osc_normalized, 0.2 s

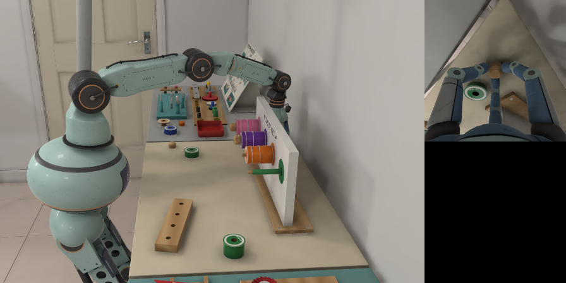R 656 223 21, -1 0 -100, 26 -96 -1, 24, tips 0 -21 146, 18 10 146, -15 9 146. Base. Camera 259 -1467 729, 8 92 -38, 100 -8 1

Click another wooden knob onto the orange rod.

[0.000, 0.000, 0.000, 0.000, 0.000, 0.000, 0.88, 0.000, 0.024, -0.012, -0.025, -0.013, -0.017, 0.020, -0.013, -0.013, 0.000, 0.000, 0.000]
